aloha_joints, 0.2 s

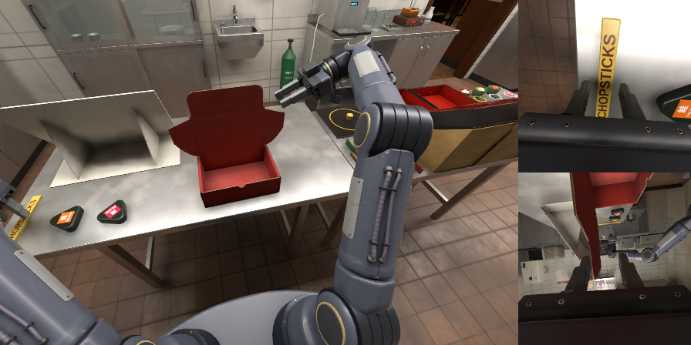R joints 1 38 -26 44 62 112 85, 556 -205 259, -3 91 -41, -100 -2 3, 40. L joints 23 43 -29 42 5 85 -44, 501 582 37, 0 0 -100, -3 -100 0, 42. Torso joints 386. Base. Camera 50 -18 548, 65 -16 -74, -23 -97 0
[0.401, 0.743, -0.507, 0.739, 0.082, 1.480, -0.771, 0.38, 0.017, 0.668, -0.457, 0.771, 1.088, 1.961, 1.481, 0.36, 0.386, 0.000, 0.000, 0.000]

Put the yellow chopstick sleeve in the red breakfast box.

[0.404, 0.751, -0.504, 0.792, 0.083, 1.417, -0.772, 0.38, 0.018, 0.669, -0.456, 0.768, 1.089, 1.962, 1.482, 0.36, 0.386, 0.000, 0.000, 0.000]
